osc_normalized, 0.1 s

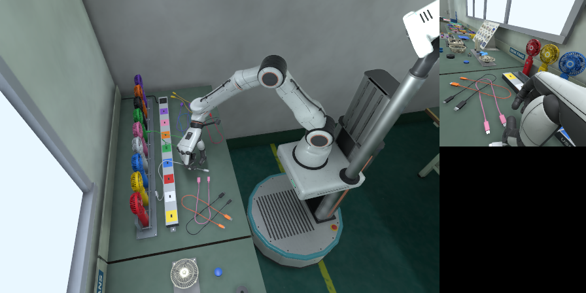R 605 -97 71, -11 42 -90, 80 58 17, 6, tips 24 47 155, 25 87 156, 9 61 105, -14 57 94, -30 56 84. Base. Camera 675 661 1137, -15 -62 -77, -97 24 -1

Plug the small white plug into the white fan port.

[-0.014, -0.016, -0.023, -0.029, 0.007, 0.115, 0.90, 0.000, 0.000, 0.000, 0.000, 0.000, 0.000, 0.000, 0.000, 0.000, 0.000, 0.000, 0.000, 0.000, 0.000, 0.000, 0.000, 0.000, 0.000]
